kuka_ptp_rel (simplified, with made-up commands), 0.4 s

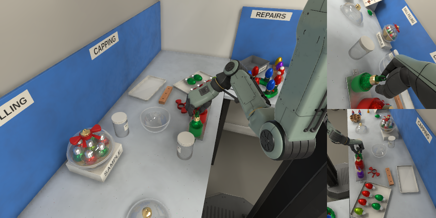R joints 70 -14 111 40 -89 -103, 309 -243 113, 16 -24 -96, 86 51 1, 4, tips 19 40 149, 21 73 150, 8 52 89, -13 48 80. Torso joints 817. Base. Camera 275 452 713, 20 -74 -64, -97 -25 -1

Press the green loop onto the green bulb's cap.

PTP_REL {A1 0.28, A2 -0.79, A3 0.47, A4 0.04, A5 0.06, A6 -0.42}
GRIP(4.3)
